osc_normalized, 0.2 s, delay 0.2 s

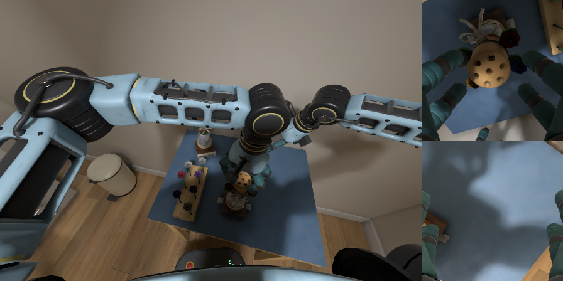R 452 -270 221, 30 8 -95, 26 -97 0, 112, tips 18 -65 131, 19 65 131, -19 64 131, -19 -65 131. L 312 -104 263, -3 3 -100, 64 77 0, 52, tips 19 34 131, 19 -34 131, -19 -35 131, -19 34 131. Base. Camera 129 -8 650, 63 -5 -78, -7 -100 0

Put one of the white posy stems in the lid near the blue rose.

[0.000, 0.000, 0.000, 0.000, 0.000, 0.000, -1.00, 0.000, 0.000, 0.000, 0.000, 0.000, 0.000, 0.000, 0.000, 0.000, 0.000, 0.000, 0.000, -0.042, 0.140, 0.048, 0.057, 0.109, 0.192, 0.07, 0.000, 0.000, 0.000, 0.000, 0.000, 0.000, 0.000, 0.000, 0.000, 0.000, 0.000, 0.000, 0.000, 0.000, 0.000]
